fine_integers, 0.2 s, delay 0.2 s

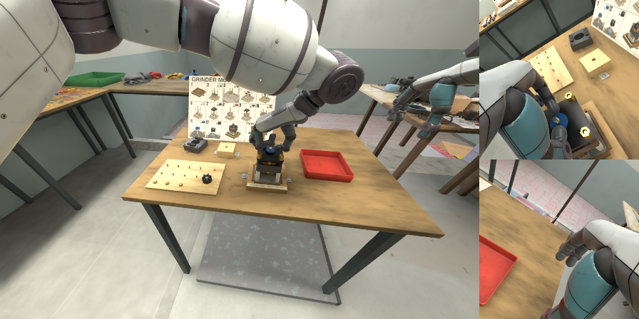R 726 -449 219, -1 0 -100, 100 -5 -1, 90, tips 22 3 153, 34 113 155, 9 113 154. L 692 -58 125, 7 -5 -100, -7 -100 4, 11, tips 24 -35 133, 26 -78 135, 9 -55 81. Base. Head 4 38. Camera 265 6 419, 79 6 -61, 7 -100 0
72644,-44895,21950,-22750,-21593,111,8976,2159,288,15326,3389,11316,15473,942,11293,15433,69212,-5824,12503,30951,-1128,1115,1142,2441,-3471,13339,2628,-7776,13505,899,-5529,8129,0,0,0,745,6608

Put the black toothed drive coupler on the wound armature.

72657,-44896,21944,-22750,-21593,111,9021,2165,252,15323,3385,11354,15470,938,11314,15435,69230,-5821,12481,30948,-1127,1111,1982,2440,-2947,13338,2529,-8498,13504,899,-5527,8855,2,2,-2,739,6608
